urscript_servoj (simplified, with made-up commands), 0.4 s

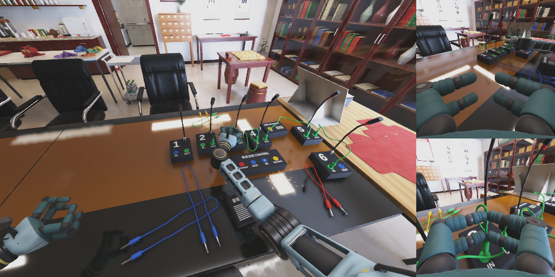R joints 30 -5 -33 63 106 54 -4, 695 -134 127, 92 -40 -4, -40 -92 1, 0, tips 19 -4 109, 19 8 110, -19 7 109, -19 -8 109. L joints -50 13 55 123 123 -68 9, 307 389 165, 82 -54 -17, -55 -84 0, 24, tips 19 20 109, 19 -20 109, -19 -20 109, -19 20 109. Torso joints 652. Base. Head 0 44. Camera 134 1 597, 72 -1 -69, -1 -100 0
right: servoj([0.5291, -0.0787, -0.5683, 1.1031, 1.8587, 0.9504, -0.0675])
right: rq_move(255)
right: set_thumb([0.019, -0.004, 0.109])
right: set_index([0.019, 0.008, 0.110])
right: set_middle([-0.019, 0.007, 0.109])
right: set_ring([-0.019, -0.008, 0.109])
left: servoj([-0.8686, 0.2304, 0.9671, 2.1438, 2.1494, -1.1846, 0.1553])
left: rq_move(200)
left: set_thumb([0.019, 0.020, 0.109])
left: set_index([0.019, -0.020, 0.109])
left: set_middle([-0.019, -0.020, 0.109])
left: set_ring([-0.019, 0.020, 0.109])
set_torso([0.652])
set_base([0.000, 0.000, 0.0000])
set_head([-0.0077, 0.7598])

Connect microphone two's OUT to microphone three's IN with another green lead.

right: servoj([0.5539, -0.0896, -0.5850, 0.9934, 1.8122, 0.9425, 0.0349])
right: set_thumb([0.019, 0.000, 0.106])
right: set_index([0.019, 0.002, 0.105])
right: set_middle([-0.019, 0.002, 0.106])
right: set_ring([-0.019, -0.002, 0.106])
left: servoj([-0.8675, 0.2327, 0.9650, 2.1438, 2.1473, -1.1820, 0.1574])
left: set_middle([-0.019, -0.021, 0.109])
set_base([0.000, 0.000, -0.0001])
